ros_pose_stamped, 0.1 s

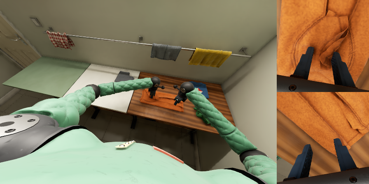R 616 -219 102, 0 0 -100, 82 -57 0, 40. L 681 8 39, 0 0 -100, -100 0 0, 34. Base. Camera 135 15 826, 57 14 -81, 24 -97 0
right_pose: {position: {x: 0.6156, y: -0.2193, z: 0.1023}, orientation: {x: 0.886, y: 0.464, z: 0.001, w: 0.000}}
right_gripper: {position: 0.0404}
left_pose: {position: {x: 0.6809, y: 0.0080, z: 0.0385}, orientation: {x: -0.709, y: 0.706, z: 0.000, w: 0.001}}
left_gripper: {position: 0.0338}
base: {forward: 0.0000, left: 0.0000, turn_left: 0.000}

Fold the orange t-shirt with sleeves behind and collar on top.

right_pose: {position: {x: 0.6156, y: -0.2194, z: 0.1024}, orientation: {x: 0.886, y: 0.464, z: 0.001, w: 0.000}}
left_pose: {position: {x: 0.6807, y: 0.0079, z: 0.0382}, orientation: {x: -0.709, y: 0.706, z: 0.000, w: 0.001}}
left_gripper: {position: 0.0000}
base: {forward: 0.0000, left: 0.0001, turn_left: 0.000}
